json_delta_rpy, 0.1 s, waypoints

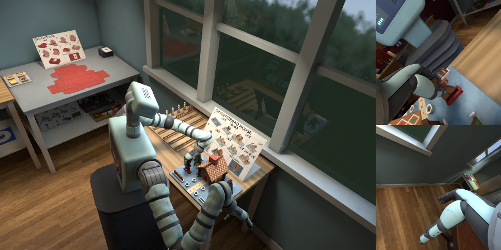R 307 -517 278, 0 0 -100, 70 -71 0, 81, tips 13 -10 103, 18 89 104, 3 90 105. L 338 20 78, -6 3 -100, 98 20 -5, 2, tips 13 -33 105, 18 -48 106, 3 -47 106. Base. Camera -182 -951 1297, 35 68 -64, 91 -42 5

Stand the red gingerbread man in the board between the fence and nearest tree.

{"right": {"position": {"x": 0.1, "y": 0.7, "z": 0.3}, "rotation": {"roll": 0.1, "pitch": 0.4, "yaw": 0.0}}, "left": {"position": {"x": -0.6, "y": 1.7, "z": -16.4}, "rotation": {"roll": -0.1, "pitch": -0.2, "yaw": 0.2}, "grip": 0.00, "thumb": {"thumb_x": 0.3, "thumb_y": -10.7, "thumb_z": -3.9}, "index": {"index_x": 0.1, "index_y": 5.0, "index_z": -1.4}, "middle": {"middle_x": 0.7, "middle_y": 6.3, "middle_z": -3.1}}, "base": {"forward": 0.1, "left": 0.1, "turn_left": 0.0}}
